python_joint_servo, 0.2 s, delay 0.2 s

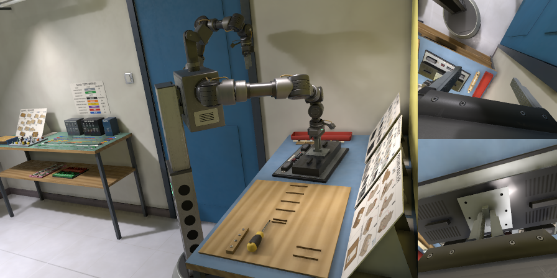R joints 88 19 -112 73 -67 5 12, 595 -200 83, 0 1 -100, -73 -69 0, 13. L joints 156 32 -129 109 -77 51 128, 430 290 509, 0 0 -100, 44 90 0, 110. Torso joints 812. Base. Camera -219 -1737 738, 16 94 -30, 97 -21 -15
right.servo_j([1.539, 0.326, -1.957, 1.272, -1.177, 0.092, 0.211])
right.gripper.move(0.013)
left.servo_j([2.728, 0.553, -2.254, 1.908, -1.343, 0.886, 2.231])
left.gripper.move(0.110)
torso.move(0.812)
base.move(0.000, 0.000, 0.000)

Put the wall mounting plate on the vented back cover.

right.servo_j([1.523, 0.319, -1.961, 1.254, -1.165, 0.087, 0.202])
right.gripper.move(0.000)
left.servo_j([2.727, 0.553, -2.255, 1.906, -1.343, 0.886, 2.230])
